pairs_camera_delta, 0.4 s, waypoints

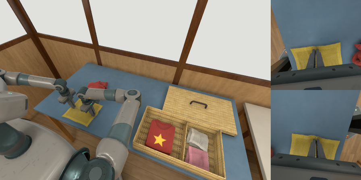R -344 198 1000, -1 69 73, -38 67 -64, 5. L -531 142 1051, 0 69 72, 38 -67 64, 5. Base. Camera 1658, 1 -69 -72

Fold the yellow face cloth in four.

R: position x=+0 y=-14 z=-14 rotation rx=-0.2 ry=+0.1 rz=-0.1 grip=-5 | L: position x=+0 y=-13 z=-14 rotation rx=-0.1 ry=+0.0 rz=+0.0 grip=-5 | base forward=+0 left=+0 turn_left=+0.0
